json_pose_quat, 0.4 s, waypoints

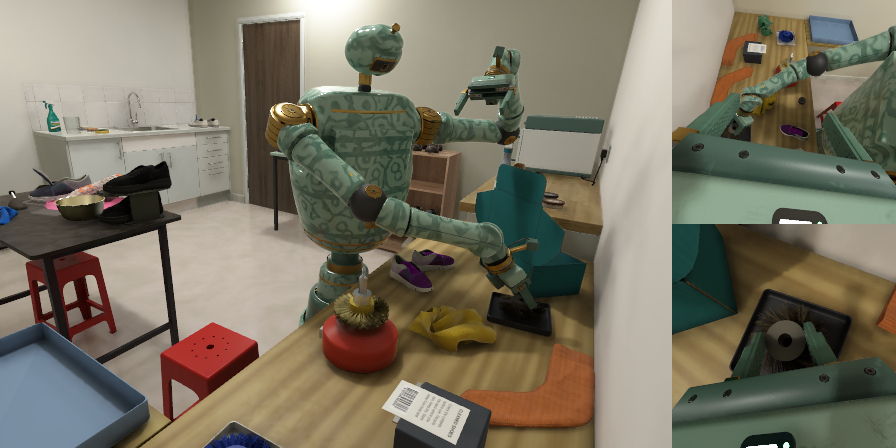R 535 203 54, 26 58 -77, 92 -40 0, 51. L 313 201 505, 30 -74 -60, -94 -32 -8, 110. Base. Camera 1029 -669 527, -81 49 -32, 51 86 3
{"right": {"position": [0.535, 0.203, 0.054], "rotation": [0.184, -0.786, -0.517, -0.284], "gripper": 0.051}, "left": {"position": [0.313, 0.201, 0.505], "rotation": [0.230, 0.716, -0.537, 0.382], "gripper": 0.110}, "base": [0.000, 0.000, 0.000]}

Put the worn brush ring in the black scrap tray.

{"right": {"position": [0.535, 0.203, 0.052], "rotation": [0.182, -0.787, -0.518, -0.282], "gripper": 0.072}, "left": {"position": [0.314, 0.201, 0.506]}}
